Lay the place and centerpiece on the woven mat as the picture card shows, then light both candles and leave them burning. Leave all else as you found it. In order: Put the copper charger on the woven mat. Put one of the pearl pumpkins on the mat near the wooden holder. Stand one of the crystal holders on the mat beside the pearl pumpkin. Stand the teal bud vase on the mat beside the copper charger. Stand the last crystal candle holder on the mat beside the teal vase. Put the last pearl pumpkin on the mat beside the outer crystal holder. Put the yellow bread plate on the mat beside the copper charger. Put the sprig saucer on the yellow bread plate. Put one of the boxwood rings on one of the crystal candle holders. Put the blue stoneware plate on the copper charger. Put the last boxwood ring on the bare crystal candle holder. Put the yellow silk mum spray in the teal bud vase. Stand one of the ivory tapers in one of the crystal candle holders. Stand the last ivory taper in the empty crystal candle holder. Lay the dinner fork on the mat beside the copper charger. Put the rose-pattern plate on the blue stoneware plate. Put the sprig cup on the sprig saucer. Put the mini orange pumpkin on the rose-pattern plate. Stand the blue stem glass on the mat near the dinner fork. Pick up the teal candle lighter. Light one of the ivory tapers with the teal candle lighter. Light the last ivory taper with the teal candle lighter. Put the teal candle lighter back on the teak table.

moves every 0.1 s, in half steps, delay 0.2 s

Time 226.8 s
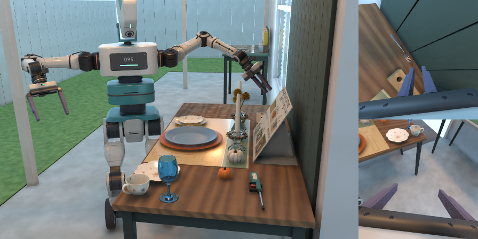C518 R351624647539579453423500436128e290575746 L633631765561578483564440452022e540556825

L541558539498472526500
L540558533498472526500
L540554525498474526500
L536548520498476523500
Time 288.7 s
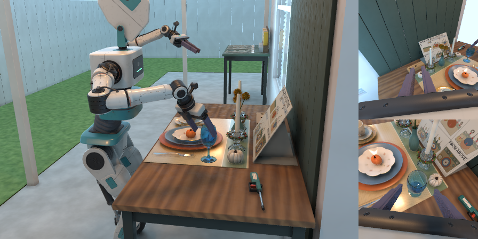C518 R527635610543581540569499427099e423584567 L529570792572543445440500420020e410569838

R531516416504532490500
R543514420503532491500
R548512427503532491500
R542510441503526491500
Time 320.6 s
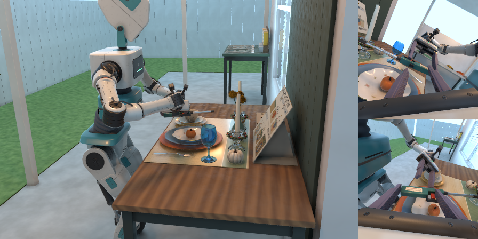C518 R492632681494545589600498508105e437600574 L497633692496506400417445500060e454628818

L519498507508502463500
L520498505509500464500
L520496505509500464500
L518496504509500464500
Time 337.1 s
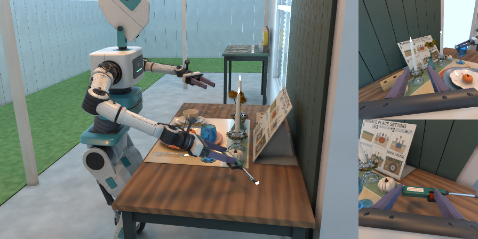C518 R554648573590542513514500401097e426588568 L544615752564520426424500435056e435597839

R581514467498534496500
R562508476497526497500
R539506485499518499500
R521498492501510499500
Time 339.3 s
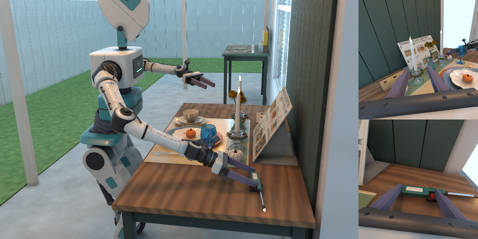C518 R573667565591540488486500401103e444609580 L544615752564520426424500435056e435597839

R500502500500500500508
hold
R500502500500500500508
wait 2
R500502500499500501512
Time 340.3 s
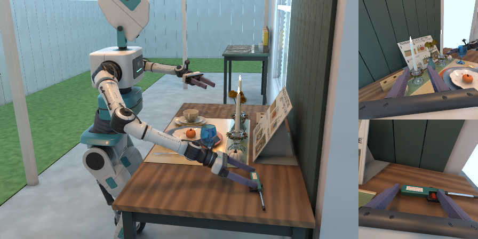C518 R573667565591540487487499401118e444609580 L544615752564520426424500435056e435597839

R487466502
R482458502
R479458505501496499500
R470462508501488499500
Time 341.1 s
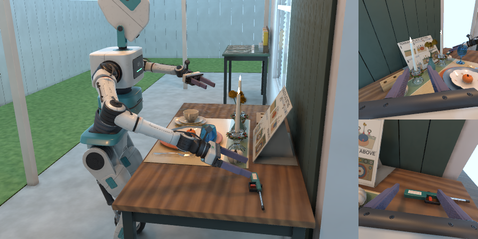C518 R564654567592539497497500400118e431597571 L544615752564520426424500435056e435597839

R438460513500474497500e442472489
R454468511500480497500e460474492
R465476508500486497500e476474493
R461476507501486499500
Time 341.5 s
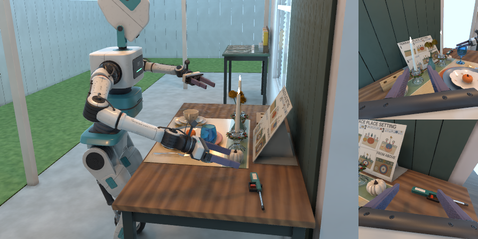C518 R550646569591538515517500401118e418591568 L544615752564520426424500435056e435597839

R448466508503482497500
R435460510501476496500
R434456511500476497500
R448464508501480499500
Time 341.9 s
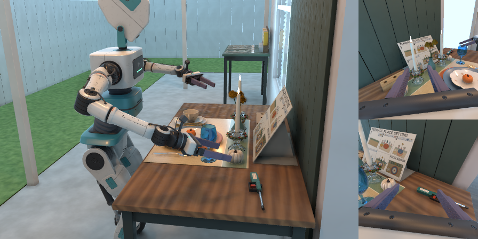C518 R540639571589536527529500404118e411582567 L544615752564520426424500435056e435597839

R465476505501486499500
R482490502
hold
hold
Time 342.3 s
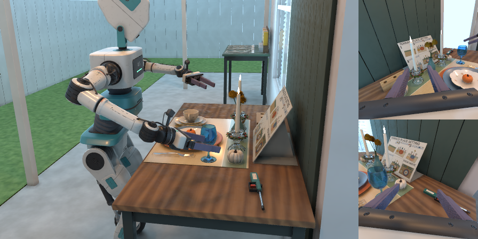C518 R529632573586534538541500409118e408575567 L544615752564520426424500435056e435597839

hold
hold
hold
hold
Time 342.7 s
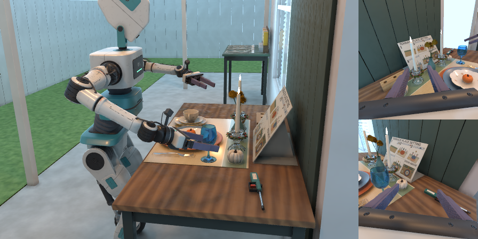C518 R529632573586534539541500409118e408575567 L544615752564520426424500435056e435597839

hold
hold
hold
hold
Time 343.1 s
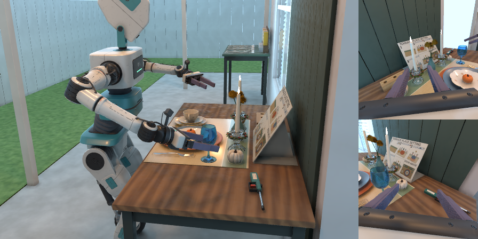C518 R529632573586534539541500409118e408575567 L544615752564520426424500435056e435597839

done
